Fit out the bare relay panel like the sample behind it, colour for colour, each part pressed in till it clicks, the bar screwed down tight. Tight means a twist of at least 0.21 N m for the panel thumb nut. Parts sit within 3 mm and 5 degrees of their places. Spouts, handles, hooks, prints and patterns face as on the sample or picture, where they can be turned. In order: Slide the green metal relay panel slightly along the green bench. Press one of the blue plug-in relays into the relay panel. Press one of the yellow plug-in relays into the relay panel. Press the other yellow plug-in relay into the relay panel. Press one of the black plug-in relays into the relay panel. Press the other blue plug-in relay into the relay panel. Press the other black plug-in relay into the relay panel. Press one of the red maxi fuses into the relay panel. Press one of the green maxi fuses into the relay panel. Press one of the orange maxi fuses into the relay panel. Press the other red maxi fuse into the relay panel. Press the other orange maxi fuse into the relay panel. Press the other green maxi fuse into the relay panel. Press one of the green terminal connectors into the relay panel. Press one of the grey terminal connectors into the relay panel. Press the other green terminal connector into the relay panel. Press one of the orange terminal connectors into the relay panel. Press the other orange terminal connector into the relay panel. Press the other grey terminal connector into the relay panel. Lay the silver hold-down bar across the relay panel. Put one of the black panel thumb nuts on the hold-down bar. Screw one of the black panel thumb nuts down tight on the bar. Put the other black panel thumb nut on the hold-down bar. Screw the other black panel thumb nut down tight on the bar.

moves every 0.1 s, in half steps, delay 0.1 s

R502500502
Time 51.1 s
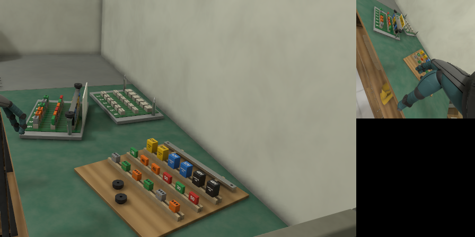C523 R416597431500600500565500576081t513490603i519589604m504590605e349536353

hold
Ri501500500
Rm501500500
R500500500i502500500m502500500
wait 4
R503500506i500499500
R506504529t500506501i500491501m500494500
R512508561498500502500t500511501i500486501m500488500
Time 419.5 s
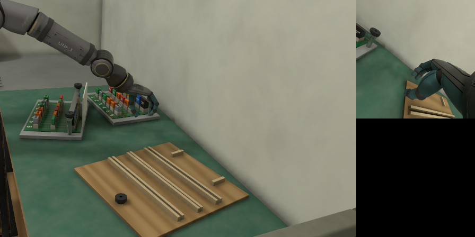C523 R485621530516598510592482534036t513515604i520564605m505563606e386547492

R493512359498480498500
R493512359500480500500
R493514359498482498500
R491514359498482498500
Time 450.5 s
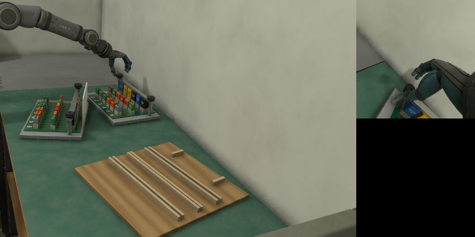C523 R453622647522596518581472552041t512510605i520563606m505563606e364564576

R512500512t503514499
R502500498500500500500t503515499
R498502492t500512498
Rt498508499
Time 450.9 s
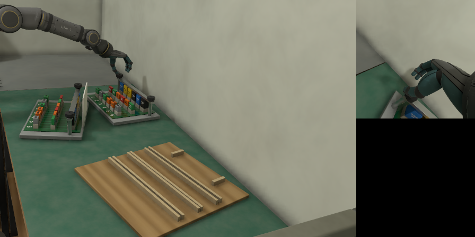C523 R453623649522596518581472552031t518520604i520563606m505563606e364564576

Rt496505499
Rt495502499
Rt494500499
R502496500t493498500i500501500m501501500
R500496510t493498500
R495496517500496498500t492497500m500501499
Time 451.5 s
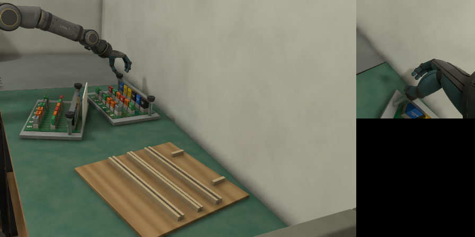C523 R452623649522596518581472552031t516520604i520564606m505564606e364565577

R486498511496484499500t493497500
R478500500492472502500t496497500
R479500486490464502500t501497500
R484500481488460502500t503497500
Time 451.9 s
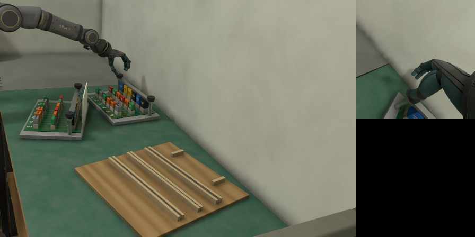C523 R450623650521596517575473560035t509516604i520564606m505564605e366563573

R492500477488460500500t504498501
R497500476488460502500
R504500477488460502500t501500500
R508500478488460502500
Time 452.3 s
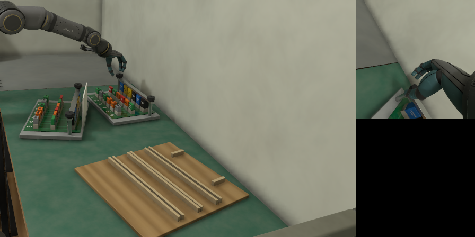C523 R448623647516598514559479578038t512514605i520564606m505564605e372564565

R515502483490460502500
R518504486490464502500
R515504491494476501500
hold
